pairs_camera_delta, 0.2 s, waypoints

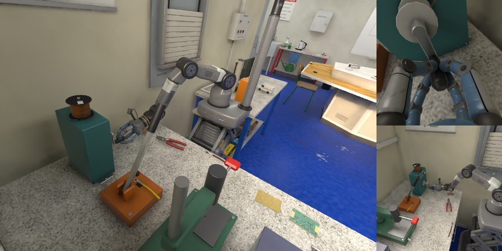R -321 61 887, -69 57 -44, -22 42 88, 13, tips 0 -12 121, 10 0 123, 0 15 125, -19 0 124. Camera 642, 13 -84 -53

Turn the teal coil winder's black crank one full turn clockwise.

position x=+1 y=+2 z=+1 rotation rx=+0.9 ry=+0.1 rz=+0.1 grip=+4 thumb thumb_x=+0 thumb_y=-3 thumb_z=+0 index index_x=+3 index_y=+0 index_z=+0 middle middle_x=+0 middle_y=+3 middle_z=+0 ring ring_x=-3 ring_y=+0 ring_z=+0
